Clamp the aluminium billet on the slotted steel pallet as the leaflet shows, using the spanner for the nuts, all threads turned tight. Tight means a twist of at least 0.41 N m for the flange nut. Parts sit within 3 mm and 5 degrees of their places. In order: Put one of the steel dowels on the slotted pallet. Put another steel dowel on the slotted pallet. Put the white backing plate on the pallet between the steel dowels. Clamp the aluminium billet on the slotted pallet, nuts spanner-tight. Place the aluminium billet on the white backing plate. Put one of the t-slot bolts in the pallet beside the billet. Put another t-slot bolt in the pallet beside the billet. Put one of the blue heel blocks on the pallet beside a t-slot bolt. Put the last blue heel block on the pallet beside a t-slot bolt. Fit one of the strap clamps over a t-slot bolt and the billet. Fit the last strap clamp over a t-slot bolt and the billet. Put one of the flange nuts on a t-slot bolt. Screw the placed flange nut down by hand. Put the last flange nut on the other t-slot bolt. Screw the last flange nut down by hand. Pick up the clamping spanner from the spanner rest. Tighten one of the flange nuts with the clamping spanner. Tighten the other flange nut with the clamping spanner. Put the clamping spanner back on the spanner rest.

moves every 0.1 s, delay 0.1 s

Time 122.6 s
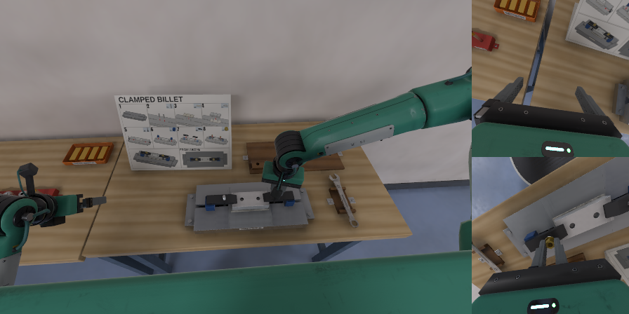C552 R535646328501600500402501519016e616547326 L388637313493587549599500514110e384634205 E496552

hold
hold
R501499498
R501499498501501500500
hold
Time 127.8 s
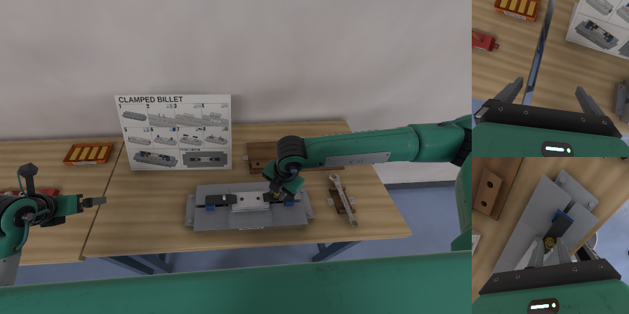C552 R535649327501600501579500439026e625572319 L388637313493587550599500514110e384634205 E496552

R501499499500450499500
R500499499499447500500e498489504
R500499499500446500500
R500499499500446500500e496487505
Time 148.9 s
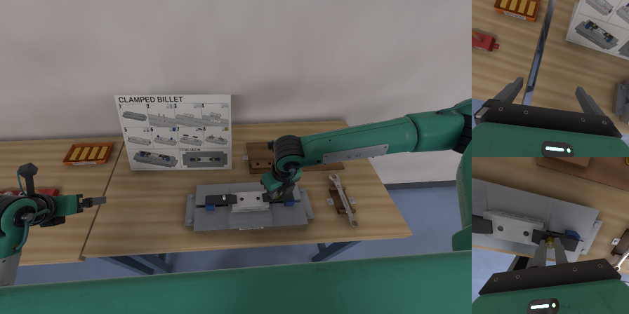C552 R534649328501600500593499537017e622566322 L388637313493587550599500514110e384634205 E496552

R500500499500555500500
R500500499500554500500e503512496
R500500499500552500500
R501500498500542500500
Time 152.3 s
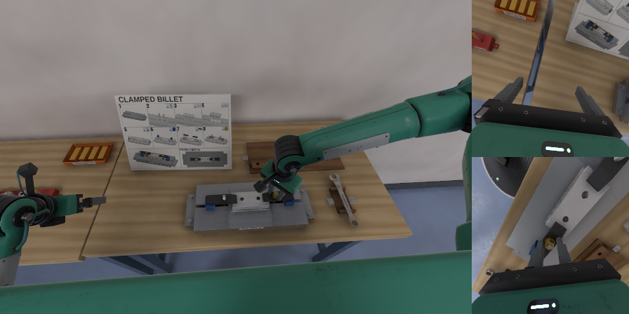C552 R534649328500600500411500546026e617552327 L388637313493587550599500514110e384634205 E496552

R500499499500457500500
R501500499500469500474e496494502
R501499499500484500500
R500499499
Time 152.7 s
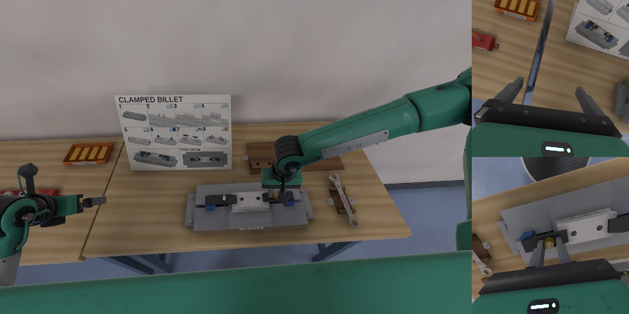C552 R534649328501600500400501493017e616549327 L388637313493587550599500514110e384634205 E496552

hold
R500499499500502501500
R500499499500514501500
R500499499500528500500
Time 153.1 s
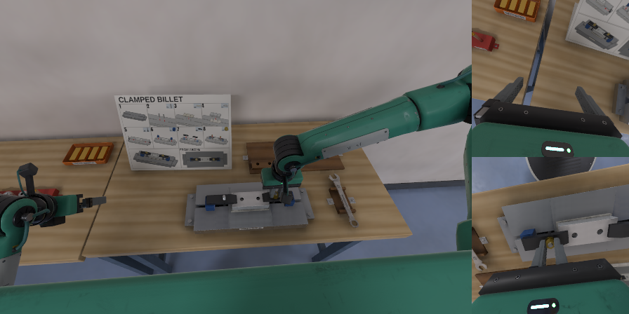C552 R534649327501600499400501490016e615549327 L388637313493587550599500514110e384634205 E496552

R499500499500540500500e503507499
R499500499500549501500
R500499499500553501500
R500499499500554501500e506511496
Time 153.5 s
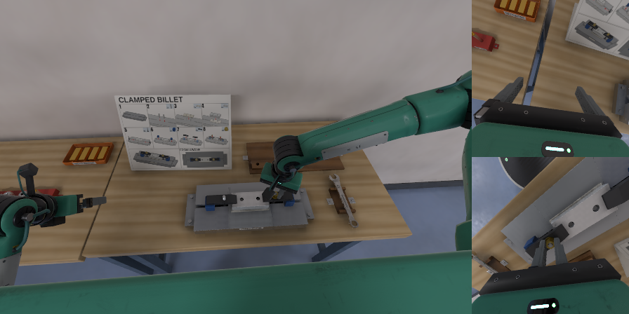C552 R534650328501600500411501546016e617552327 L388637313493587550599500514110e384634205 E496552

R500500499500554500500
R500500499500554500500
R500500499500554500500e504511497
R500500499500554500500
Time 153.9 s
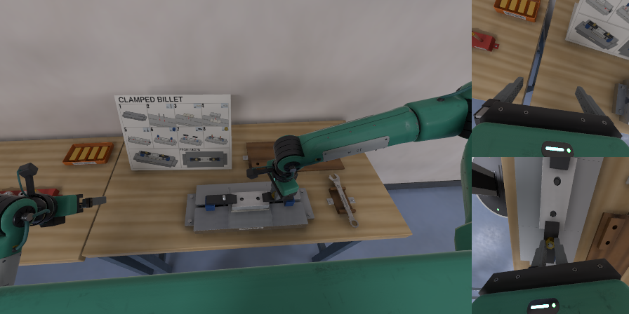C552 R534649328501600500474500597016e619558325 L388637313493587550599500514110e384634205 E496552

R500500499499555500500
R500500499499555501500e504511496
R500500499500554500500
R499500499500554500500
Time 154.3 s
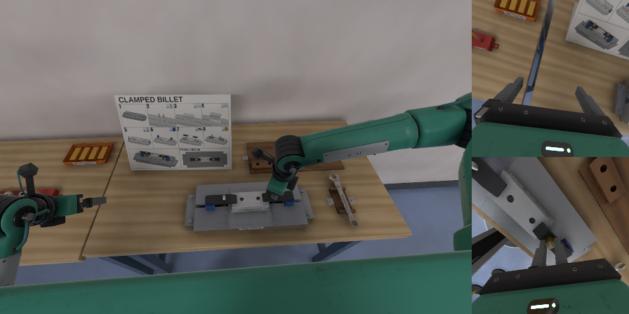C552 R534649328500600500554500584016e621562323 L388637313493587550599500514110e384634205 E496552

R499500499500554500500e502511497
R499500499500554500500
R499500499500554500500
R499500499500554500500e504512496
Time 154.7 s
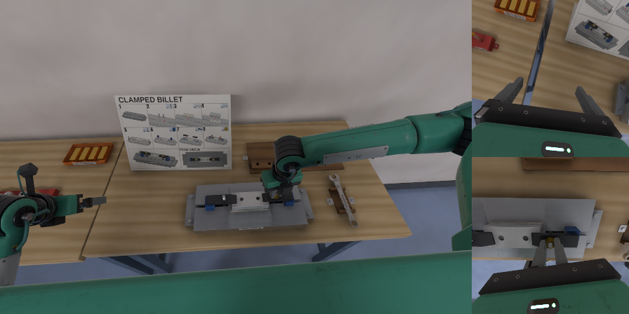C552 R534649328501600500599499517016e623567322 L388637313493587550599500514110e384634205 E496552

R499500499500554500500
R499500499500552500500e503509497
R499500499500543500500
R499500499500531500500
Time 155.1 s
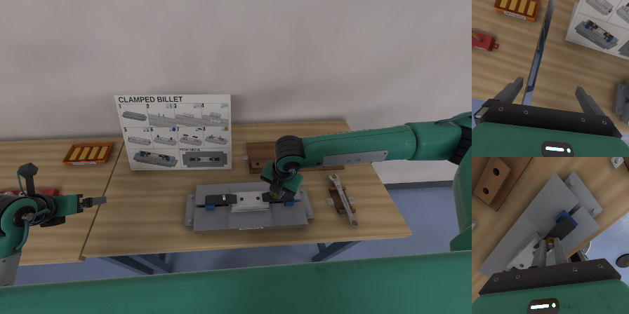C552 R534649328501600500580500440016e624572320 L388637313493587550599500514110e384634205 E496552

R499500499500516501500
R499500499500505501500
hold
hold
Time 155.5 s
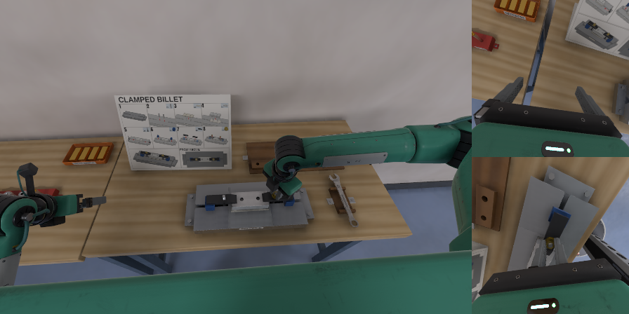C552 R534649328501600500560500420016e624574319 L388637313493587550599500514110e384634205 E496552

R500499499500500500500
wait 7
R500499499500500500512
hold
hold
hold
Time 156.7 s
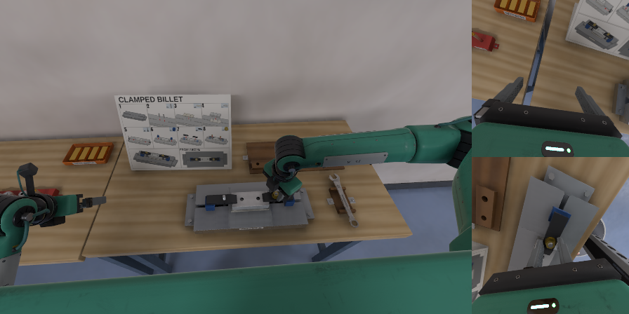C552 R534649328500600500560500420028e625574319 L388637313493587550599500514110e384634205 E496552

hold
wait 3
R500488499
R500478500500499500500
R502477503500492500500
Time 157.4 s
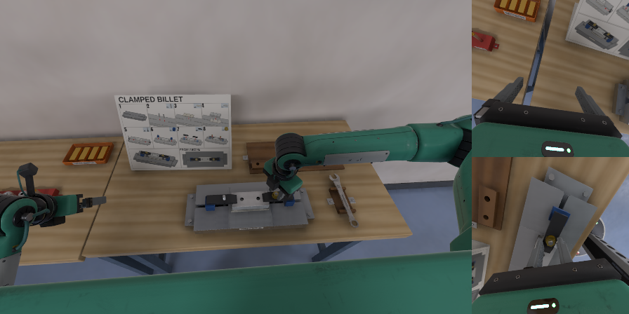C552 R534646328501600500560500420028e625573319 L388637313493587550599500514110e384634205 E496552

R504482507500483501500
R508490512500474501500
R510497515500468500500e505490498
R511500516500465500500e503489499
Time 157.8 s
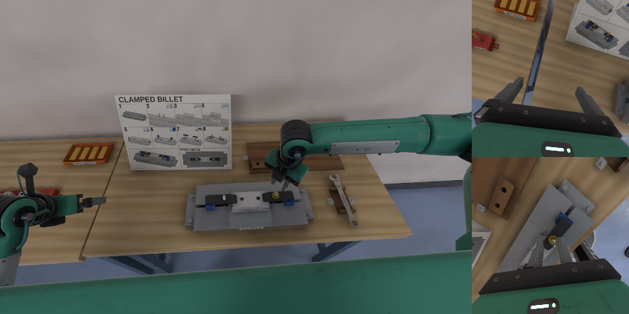C552 R536640332500600500581500442028e627568318 L388637313493587550599500514110e384634205 E496552

R511500517500464500500
R511500517500463500500
R510501516500463500503
R510501516501464500500
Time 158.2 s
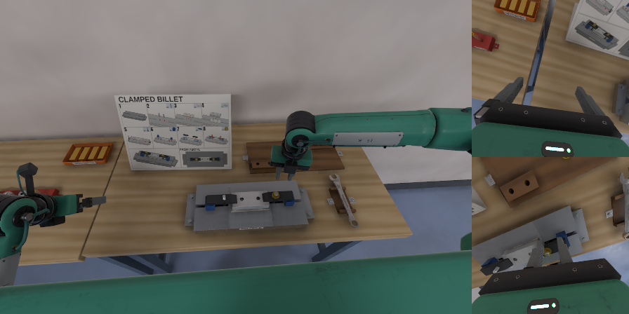C552 R541640340500600499600499494029e629564317 L388637313493587550599500514110e384634205 E496552

R511502516501464501500e501494499
R511503516500464500500
R510503516500464500500
R510504516501464500500
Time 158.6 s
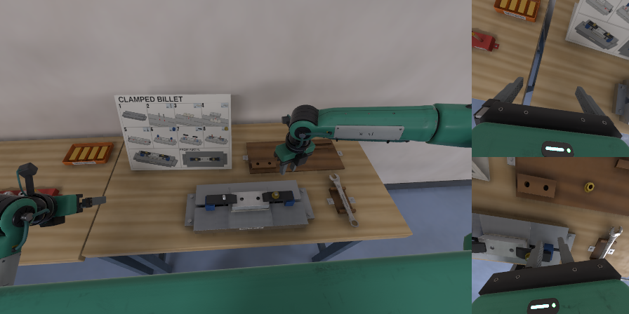C552 R545642347501600499588500547031e629562317 L388637313493587550599500514110e384634205 E496552

R511505516501464500500
R510505516500464500500e498497502
R510505516500464500500e498497502
R510506515501463500500e499499501
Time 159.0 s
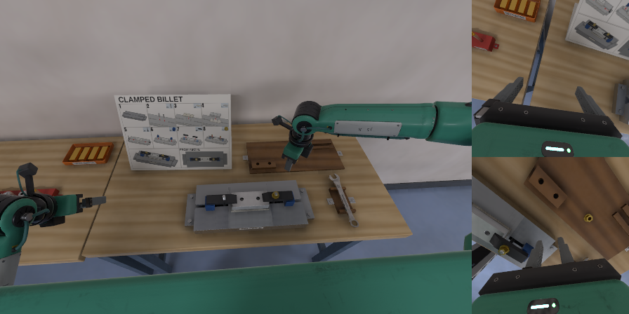C552 R550645356501600499544500590031e629561317 L388637313493587550599500514110e384634205 E496552

R510506515501463500500e499500501
R510506516500464500500e498499502
R510506515500464500500
R510507515501464500500
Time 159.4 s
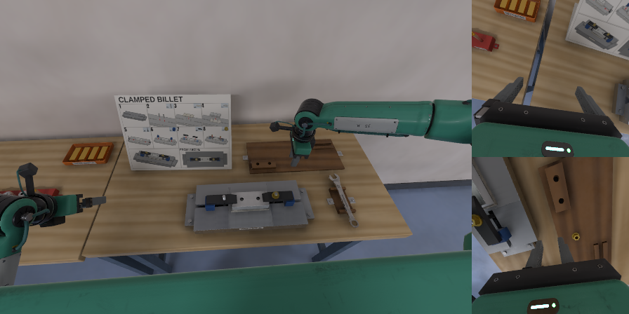C552 R554648363501600499490501599031e629561317 L388637313493587550599500514110e384634205 E496552

R509508515501464500500
R509508514500464500500
R509509514500464500500
R509510514501464500500
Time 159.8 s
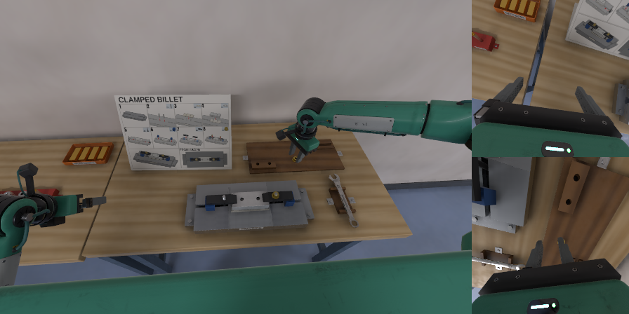C552 R557651369501600500444501583031e628562318 L388637313493587550599500514110e384634205 E496552

R509510513501464500500e495501504
R509510513500464500500
R509510514501464500500
R508511512501467500500
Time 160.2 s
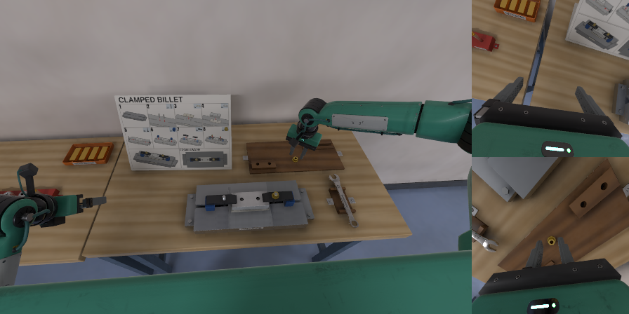C552 R561657376500600500409500541031e626564319 L388637313493587550599500514110e384634205 E496552

R507510510500472500500
R504511506500482500500
R501511502501493500500
R501506499
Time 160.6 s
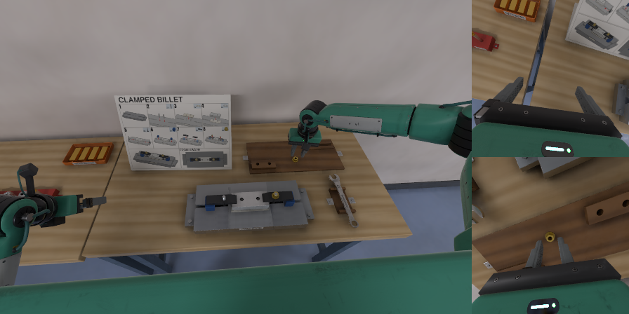C552 R563662380500600500400500508031e624567320 L388637313493587550599500514110e384634205 E496552

R501501499500500500500
hold
hold
hold
R500507499501499499500
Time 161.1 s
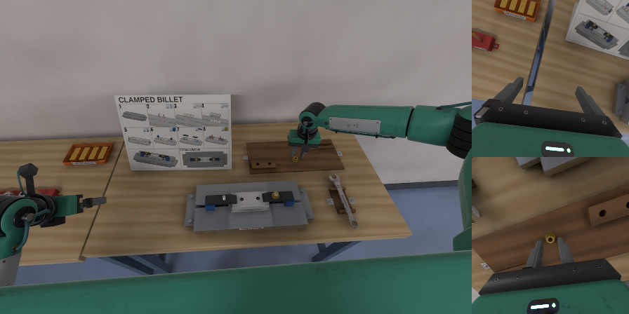C552 R563663380500600500400500507031e624567320 L388637313493587550599500514110e384634205 E496552

R501514500501498499500
R501514500
R500509499
R500504499
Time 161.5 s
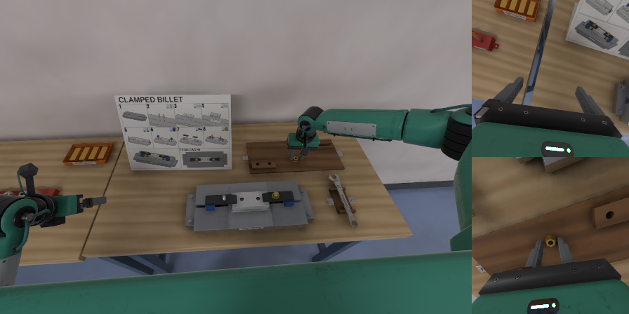C552 R564668380501600501400501506031e623570321 L388637313493587550599500514110e384634205 E496552

hold
hold
R500499499500500500469
hold
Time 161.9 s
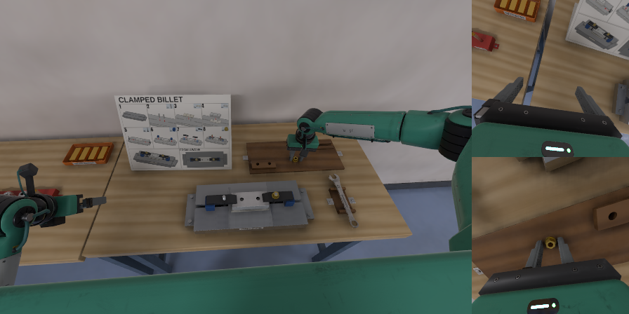C552 R564669380501600501400501505031e622570321 L388637313493587550599500514110e384634205 E496552

hold
hold
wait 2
R498488497500499500500
R493478494500498500500
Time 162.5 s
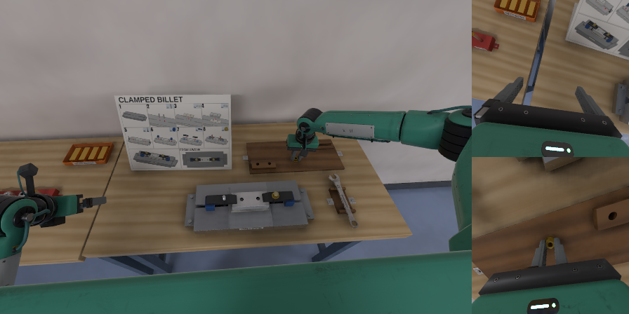C552 R563669380501600501400501505016e622570321 L388637313493587550599500514110e384634205 E496552

R480474484500495500500e501484502
R466473473500492500500
R457472467500491500500
R453472465499490500500
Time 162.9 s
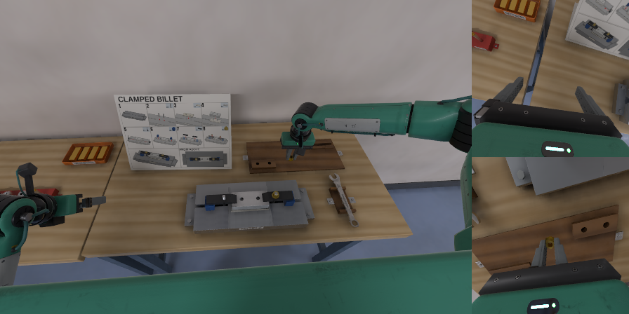C552 R550655370501600502400501495016e622563322 L388637313493587550599500514110e384634205 E496552

R452475463499489500500
R451478463499489500500
R451481462499489500500
R450482461500489500500e469493518
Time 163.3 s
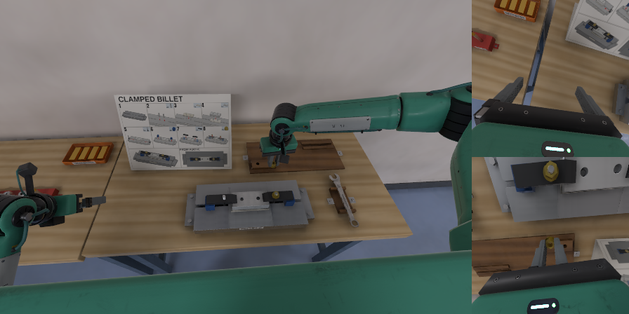C552 R532646355501600501402501480016e617560326 L388637313493587550599500514110e384634205 E496552

R449485461500489500500e464494519
R450488461499489500500e459497519
R450492461499490500500 Le500500502
R451496461499490500500
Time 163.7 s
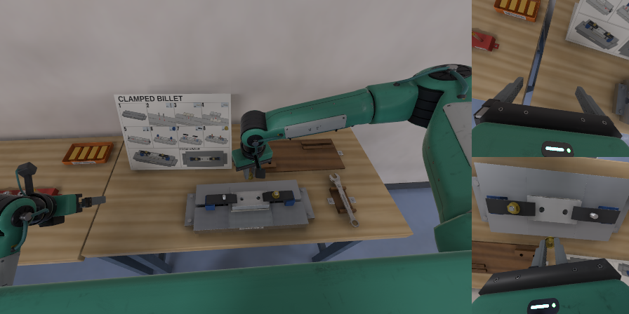C552 R510640338501600501407502464016e601557335 L388636313493587549599500514110e384633205 E496552

R457500466500491501500
R466504472500493501500
R481507483500495501500
R493509493
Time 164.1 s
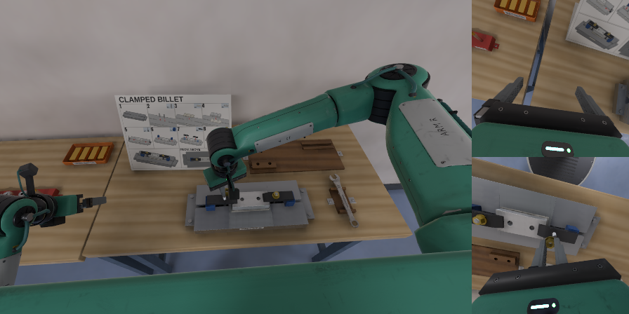C552 R493642324501600501412501452016e580560340 L388637313493587550599500514110e385634205 E496552

R500506498
hold
hold
hold
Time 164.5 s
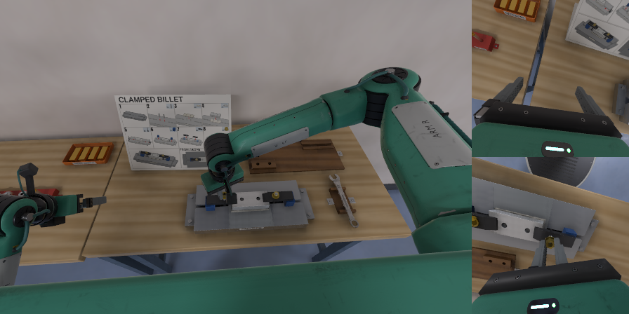C552 R492644324500600501412501452016e580562340 L388637313493587550599500514110e385634205 E496552

hold
hold
R500501501
R499502502499500500500
hold
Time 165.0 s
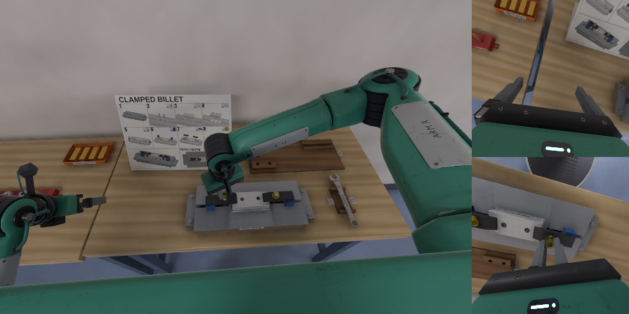C552 R492644324500600501412501452016e579562340 L388637313493587550599500514110e385634205 E496552

hold
hold
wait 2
R502499499
hold
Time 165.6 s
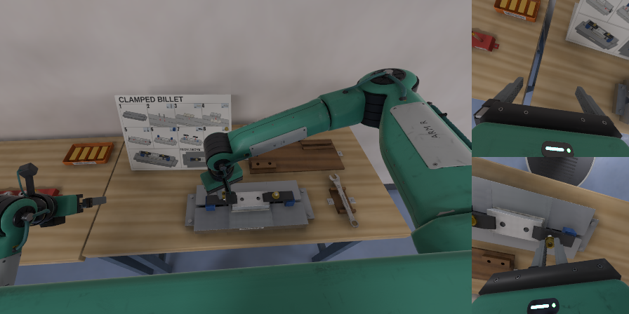C552 R491645325501600500412500452016e579562340 L388637313493587550599500514110e385634205 E496552

hold
hold
R501500499
R501503498501500500500
R501505498
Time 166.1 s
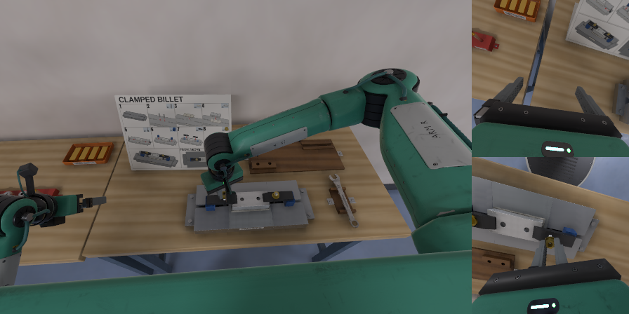C552 R492645325501600500412501452016e579563340 L388637313493587550599500514110e385634205 E496552

R501505499
R501504500
R501504500
R501504499
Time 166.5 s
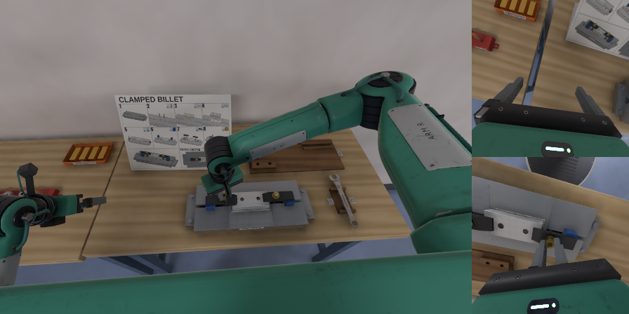C552 R492648325501600501412501452016e579564340 L388637313493587550599500514110e385634205 E496552

hold
R501499499
hold
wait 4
R502499499500514500500
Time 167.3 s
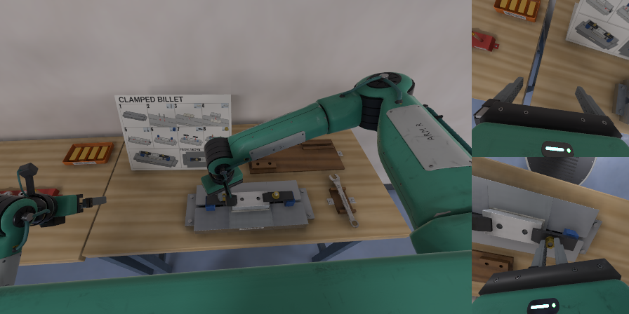C552 R492648325501600501412501452016e579564340 L388637313493587550599500514110e385634205 E496552

R502499499500529500500
R502500499500541500500
R502500499500550500500
R502500499500554500500
